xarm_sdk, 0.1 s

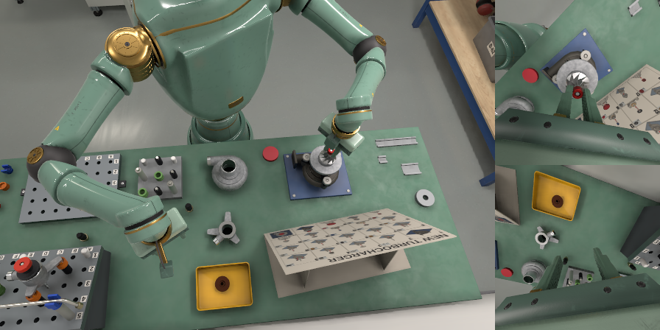R 460 -403 256, 0 0 -100, 0 -100 0, 58. L 481 114 187, -1 0 -100, 99 14 0, 19. Base. Camera 683 -344 1014, -33 25 -91, 58 81 1
right.set_servo_cartesian([460.2, -402.7, 255.6, 179.9, 0.0, -0.1])
right.set_gripper_position(447)
left.set_servo_cartesian([481.4, 113.6, 187.3, -179.7, -0.2, 98.1])
left.set_gripper_position(144)
base.move(0.0, 0.0, 0.0)

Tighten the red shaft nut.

right.set_servo_cartesian([459.9, -402.7, 255.7, 179.8, 0.1, -0.1])
left.set_servo_cartesian([481.9, 113.4, 189.7, -179.8, -0.3, 98.0])
left.set_gripper_position(254)
base.move(0.1, 0.0, 0.0)
